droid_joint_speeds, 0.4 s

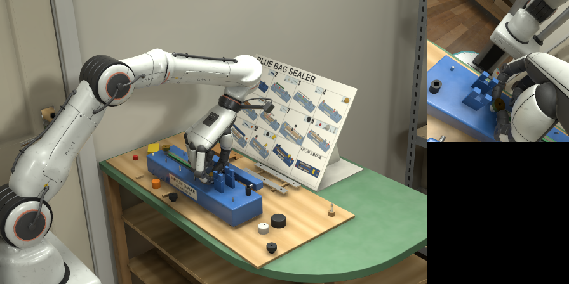R joints -1 40 69 -54 140 126, 583 -11 77, -2 0 -100, -100 0 2, 1, tips 12 50 154, 36 82 157, 9 63 99, -14 59 88, -30 57 79. Torso joints 457. Base. Camera -321 -1293 960, 52 73 -44, 80 -60 -5

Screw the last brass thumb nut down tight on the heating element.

[0.00, 0.00, 0.00, 0.00, 0.00, 0.00, 1.00, 0.020, -0.003, 0.001, -0.015, 0.005, 0.001, 0.000, 0.000, 0.000, 0.000, 0.000, 0.000, 0.000, 0.000, 0.000, 0.000, 0.000, 0.000, 0.000]
